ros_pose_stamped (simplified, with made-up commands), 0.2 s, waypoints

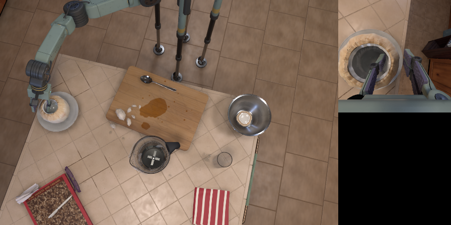R 934 249 89, 44 19 -88, 77 -58 27, 46. Camera 601 824 1335, -12 -20 -97, -86 51 0
pose: {position: {x: 0.9345, y: 0.2491, z: 0.0889}, orientation: {x: 0.853, y: 0.459, z: 0.248, w: 0.023}}
gripper: {position: 0.0456}

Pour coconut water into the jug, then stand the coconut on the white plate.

pose: {position: {x: 0.9280, y: 0.2460, z: 0.1029}, orientation: {x: 0.853, y: 0.459, z: 0.248, w: 0.023}}
